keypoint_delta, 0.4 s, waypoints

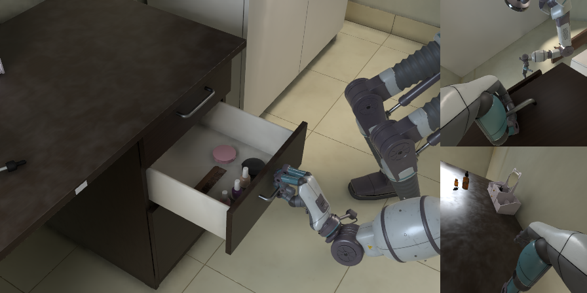R -168 581 1356, 0 100 0, -98 0 -21, 119, tips 21 -14 152, 30 130 154, 6 130 155. L 149 1026 975, -82 18 55, 15 98 -9, 0, tips 24 -49 135, 28 -63 134, 9 -54 85. Camera 1108, 1 68 73, 100 -1 0

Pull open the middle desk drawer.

R501499500499501499499501499 L552499464500499501500499501t502491493i502505496m500500499
